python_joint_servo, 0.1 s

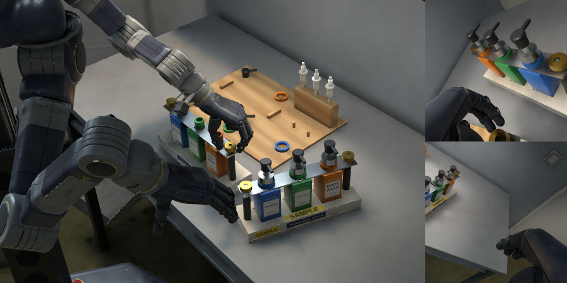R joints 107 57 -40 99 81 -108 -35, 270 -521 384, 0 0 -100, 98 20 0, 96, tips 15 -12 123, 21 106 124, 4 106 125, -13 107 122, -28 104 102. L joints 14 33 -81 95 4 -76 53, 419 -67 146, 0 0 -100, -94 33 0, 33, tips 16 -23 125, 24 -70 125, 6 -71 126, -10 -40 66, -22 -39 59. Torso joints 704. Base. Camera 212 -1287 1160, 10 77 -63, 98 -19 -7
right.servo_j([1.859, 0.996, -0.701, 1.724, 1.412, -1.891, -0.613])
right.gripper.move(0.096)
right.move_thumb(0.015, -0.012, 0.123)
right.move_index(0.021, 0.106, 0.124)
right.move_middle(0.004, 0.106, 0.125)
right.move_ring(-0.013, 0.107, 0.122)
right.move_little(-0.028, 0.104, 0.102)
left.servo_j([0.245, 0.573, -1.410, 1.654, 0.071, -1.319, 0.923])
left.gripper.move(0.033)
left.move_thumb(0.016, -0.023, 0.125)
left.move_index(0.024, -0.070, 0.125)
left.move_middle(0.006, -0.071, 0.126)
left.move_ring(-0.010, -0.040, 0.066)
left.move_little(-0.022, -0.039, 0.059)
torso.move(0.704)
base.move(0.000, 0.000, 0.000)

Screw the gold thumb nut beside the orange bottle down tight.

right.servo_j([1.858, 0.997, -0.700, 1.724, 1.412, -1.891, -0.611])
left.servo_j([-0.047, 0.582, -1.234, 1.536, -0.090, -1.623, 1.375])
left.gripper.move(0.023)
left.move_thumb(0.015, -0.029, 0.125)
left.move_index(0.024, -0.065, 0.125)
left.move_middle(0.006, -0.066, 0.126)
left.move_little(-0.022, -0.039, 0.060)
